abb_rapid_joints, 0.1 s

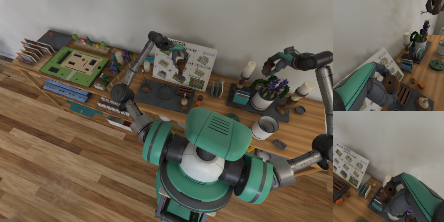R joints 131 51 -80 87 103 -80 39, 562 -166 1188, -6 35 -93, 99 17 1, 33, tips 15 20 124, 24 68 125, 5 68 125, -10 43 56, -22 42 51. L joints 107 63 -64 84 111 -83 3, 558 268 1088, -17 -31 -93, -87 50 -1, 49, tips 16 -13 124, 24 -77 126, 6 -77 125, -10 -43 56, -22 -42 51. Torso joints 172. Base. Camera -146 61 1815, 45 20 -87, 37 -93 -2
T_ROB_R: MoveAbsJ [130.8,51.3,-80.3,87.0,103.3,-80.1,38.6], vmax, fine, tool0;
T_ROB_R: g_MoveTo 32.9;
T_ROB_R: Set_thumb [14.5,19.9,124.4];
T_ROB_R: Set_index [24.1,67.6,125.5];
T_ROB_R: Set_middle [5.5,67.9,125.1];
T_ROB_R: Set_ring [-10.4,42.6,55.7];
T_ROB_R: Set_little [-22.2,42.1,50.6];
T_ROB_L: MoveAbsJ [106.5,62.5,-64.4,83.6,110.8,-82.8,2.6], vmax, fine, tool0;
T_ROB_L: g_MoveTo 48.8;
T_ROB_L: Set_thumb [16.1,-13.4,124.5];
T_ROB_L: Set_index [23.7,-77.5,125.5];
T_ROB_L: Set_middle [6.3,-77.0,125.3];
T_ROB_L: Set_ring [-10.1,-42.6,55.8];
T_ROB_L: Set_little [-22.1,-42.0,50.6];
Set_torso [171.6];
Set_base [0.0,0.0,0.0];

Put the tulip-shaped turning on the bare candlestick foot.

T_ROB_R: MoveAbsJ [130.8,51.5,-80.2,87.0,103.3,-80.1,38.5], vmax, fine, tool0;
T_ROB_R: g_MoveTo 18.3;
T_ROB_R: Set_thumb [15.5,35.9,121.4];
T_ROB_R: Set_index [22.9,59.6,123.5];
T_ROB_R: Set_middle [5.4,60.2,122.4];
T_ROB_R: Set_ring [-10.6,42.8,55.6];
T_ROB_R: Set_little [-21.6,41.7,50.8];
T_ROB_L: MoveAbsJ [106.6,62.4,-64.4,83.7,110.7,-82.8,2.8], vmax, fine, tool0;
T_ROB_L: g_MoveTo 33.8;
T_ROB_L: Set_thumb [17.3,-29.5,122.5];
T_ROB_L: Set_index [22.9,-70.1,124.7];
T_ROB_L: Set_middle [6.3,-68.9,123.5];
T_ROB_L: Set_ring [-10.6,-42.1,56.3];
T_ROB_L: Set_little [-21.7,-42.0,50.5];
Set_base [-3.3,51.2,-0.1];
